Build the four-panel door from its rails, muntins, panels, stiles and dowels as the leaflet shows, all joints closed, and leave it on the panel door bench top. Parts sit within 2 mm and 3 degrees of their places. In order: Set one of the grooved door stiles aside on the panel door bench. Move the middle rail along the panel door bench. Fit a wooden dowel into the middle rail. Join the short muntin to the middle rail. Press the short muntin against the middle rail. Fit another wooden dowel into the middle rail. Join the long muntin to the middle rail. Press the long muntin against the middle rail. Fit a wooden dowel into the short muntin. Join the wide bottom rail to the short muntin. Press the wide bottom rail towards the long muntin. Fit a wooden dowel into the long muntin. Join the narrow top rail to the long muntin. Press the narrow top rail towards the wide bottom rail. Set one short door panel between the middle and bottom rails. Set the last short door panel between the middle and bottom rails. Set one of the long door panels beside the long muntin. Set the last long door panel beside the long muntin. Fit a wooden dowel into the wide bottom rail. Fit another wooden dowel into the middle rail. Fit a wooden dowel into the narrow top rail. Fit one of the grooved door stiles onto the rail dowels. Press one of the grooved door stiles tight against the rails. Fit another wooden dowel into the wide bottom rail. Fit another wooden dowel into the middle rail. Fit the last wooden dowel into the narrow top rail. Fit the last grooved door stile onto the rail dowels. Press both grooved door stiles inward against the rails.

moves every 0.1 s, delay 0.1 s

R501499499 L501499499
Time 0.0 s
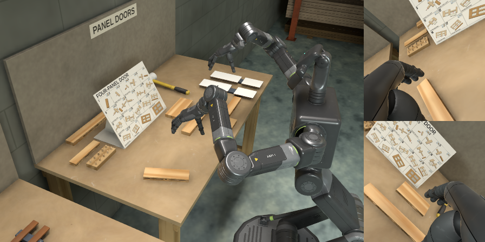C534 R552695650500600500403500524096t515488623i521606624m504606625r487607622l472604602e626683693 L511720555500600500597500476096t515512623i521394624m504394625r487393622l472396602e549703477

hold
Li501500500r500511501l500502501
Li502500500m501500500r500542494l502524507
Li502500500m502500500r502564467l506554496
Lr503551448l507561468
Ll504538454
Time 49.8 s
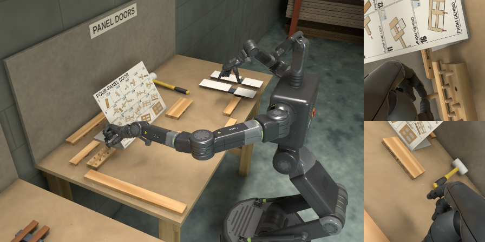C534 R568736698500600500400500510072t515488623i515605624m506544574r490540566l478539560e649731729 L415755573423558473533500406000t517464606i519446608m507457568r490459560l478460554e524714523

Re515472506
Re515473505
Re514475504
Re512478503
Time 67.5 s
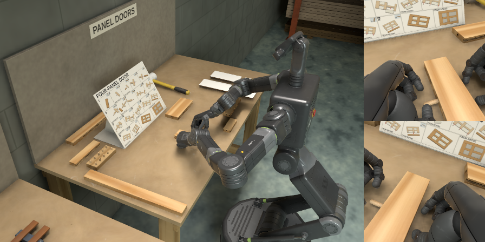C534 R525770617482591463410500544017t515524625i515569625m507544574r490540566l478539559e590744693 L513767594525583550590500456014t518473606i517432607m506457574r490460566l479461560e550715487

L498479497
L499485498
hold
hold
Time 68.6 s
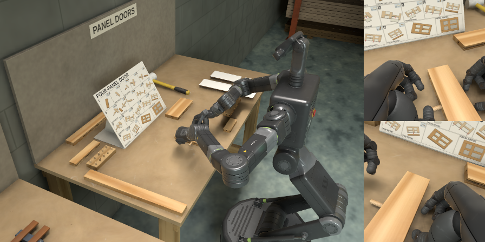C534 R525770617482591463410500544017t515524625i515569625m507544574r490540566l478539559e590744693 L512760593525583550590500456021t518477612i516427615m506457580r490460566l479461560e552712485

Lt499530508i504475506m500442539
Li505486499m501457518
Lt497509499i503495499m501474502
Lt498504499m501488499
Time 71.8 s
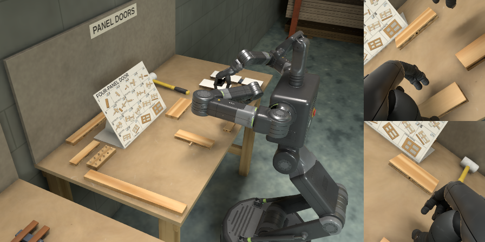C534 R557741678494598482403498526017t515524625i515569625m507544574r490540566l478539559e640719732 L568759638500600500590500456056t515488624i524418626m506418625r490460566l478461559e526703583

R500499498 L501499498
hold
L500500498
R500499498
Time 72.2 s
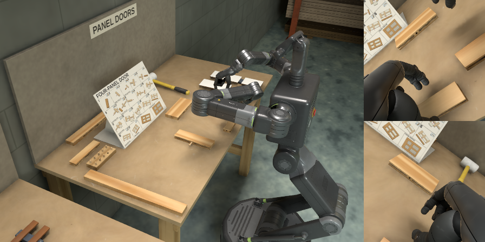C534 R557741678494598482403498526017t515524625i515569625m507544574r490540566l478539559e640719732 L568759638500600500590500456056t515488624i524418626m506418625r490460566l478461559e526703582

hold
hold
L501503499e501498502
L501508499e502496503
L500513499e503494504
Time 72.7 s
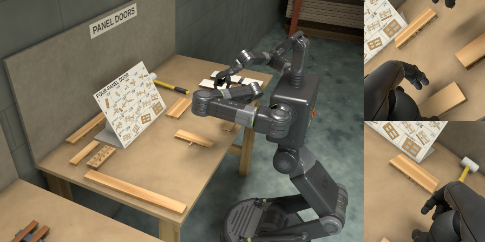C534 R557742678494598482403498526017t515524625i515569625m507544574r490540566l478539559e639719732 L568759638500600500590500456056t515488624i524418626m506418625r490460566l478461559e526703582

L500516499500499500500e503498505
L500517498
L501515499
L500512499
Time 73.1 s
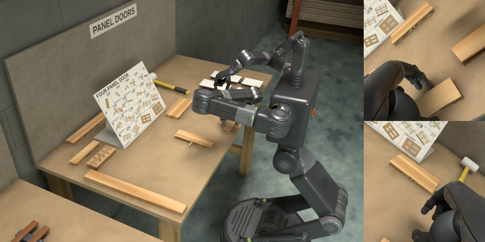C534 R557742678494598482403498526017t515524625i515569625m507544574r490540566l478539559e640719732 L568766638500600500590500457056t515488624i524418626m506418625r490460566l478461559e527703584

L500508499
L500504498
hold
hold
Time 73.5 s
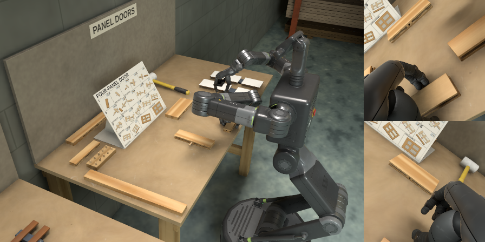C534 R557741678494598482403498526017t515524625i515569625m507544574r490540566l478539559e639719732 L568770638500600500590500457056t515488624i524418626m506418625r490460566l478461559e527705584

Lt500497500i500503500m500503500
Lt500491500i500508500m500508500
Lt500488500i500512500m500512500
Lt500489500i500512500m500512500
Lt500490500m500510500
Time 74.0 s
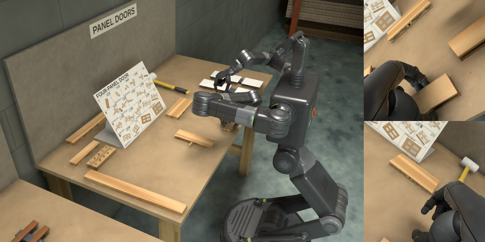C534 R557741678494598482403498526017t515524625i515569625m507544574r490540566l478539559e640719732 L568770638500600500590500457036t515479625i524428626m506428625r490460566l478461559e527705584

Lt500496499i500503499m500501499
Lt502483495i499508497m500506497r500500498l500500498
Lt503471490i498513496m499512495r500500497l501500497
Lt503468489i498515496m499514495
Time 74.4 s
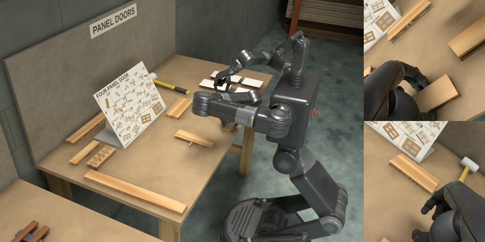C534 R557741678494598482403498526017t515524625i515569625m507544574r490540566l478539559e640719732 L568770638500600500590500457034t515478624i524429625m506429625r490460565l478461558e527705584

L500494499i498517495m499516494r500500497l501499497
L500487499i498518495r500500497
L500480499l500500498
L501476499r500500497l500500498e499483498
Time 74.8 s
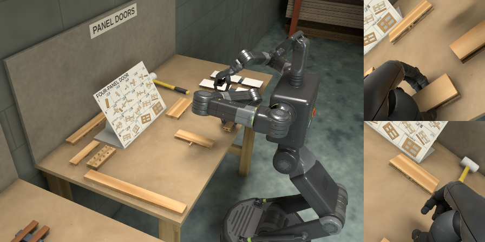C534 R557741678494598482403498526017t515524625i515569625m507544574r490540566l478539559e640719732 L568766638500600500590500457032t515476624i524429625m506429625r490460561l479460555e527703584

L501474499e502473499
L501474499r500499497l500499498e504468499
L500478499e502476497
L500484499e501486497
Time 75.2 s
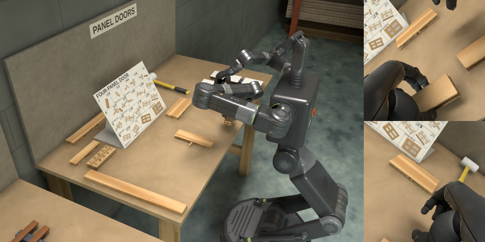C534 R557741678493598482403498526017t515524625i515569625m507544574r490540566l478539559e640719732 L568757638500600500590500457032t515476624i524429625m506429625r491459558l479460553e527694583

L500490498r499499499l500499499
hold
hold
Lr500499499
hold
